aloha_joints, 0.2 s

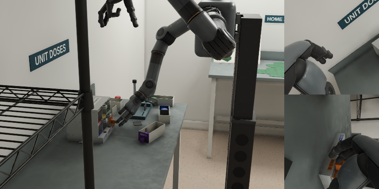R joints 56 27 -113 77 -46 -28 72, 486 74 43, 70 2 -72, -2 100 1, 72, tips 17 3 124, 28 91 125, 6 91 124, -13 40 67. L joints -25 77 68 122 93 -98 16, 375 488 589, 0 0 -100, -100 0 0, 96, tips 17 13 122, 29 -106 123, 6 -107 125, -13 -40 67. Torso joints 883. Base. Camera 8 1807 771, 20 -93 -31, -98 -21 0
[-0.430, 1.337, 1.193, 2.131, 1.631, -1.706, 0.276, 1.00, 0.017, 0.013, 0.122, 0.029, -0.106, 0.123, 0.006, -0.107, 0.125, -0.013, -0.040, 0.067, 0.983, 0.467, -1.973, 1.351, -0.795, -0.496, 1.258, 0.75, 0.017, 0.003, 0.124, 0.028, 0.091, 0.125, 0.006, 0.091, 0.124, -0.013, 0.040, 0.067, 0.883, 0.000, 0.000, 0.000]

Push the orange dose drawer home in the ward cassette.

[-0.431, 1.337, 1.192, 2.131, 1.631, -1.706, 0.276, 1.00, 0.017, 0.013, 0.122, 0.029, -0.106, 0.123, 0.006, -0.107, 0.125, -0.013, -0.040, 0.067, 0.981, 0.468, -1.969, 1.344, -0.803, -0.489, 1.263, 0.75, 0.017, 0.003, 0.124, 0.028, 0.092, 0.125, 0.006, 0.091, 0.124, -0.013, 0.041, 0.066, 0.883, 0.000, 0.000, 0.000]
